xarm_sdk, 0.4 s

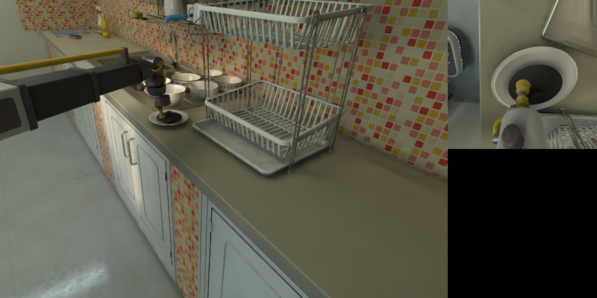R 764 379 872, 10 -3 -99, 86 51 7, 40. Camera 358 -513 1296, 54 67 -50, 80 -60 6
arm.set_servo_cartesian([764.0, 379.1, 871.8, 175.9, 4.6, 120.5])
arm.set_gripper_position(850)

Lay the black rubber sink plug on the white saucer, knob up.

arm.set_servo_cartesian([754.7, 375.0, 913.4, 168.9, 4.1, 120.5])
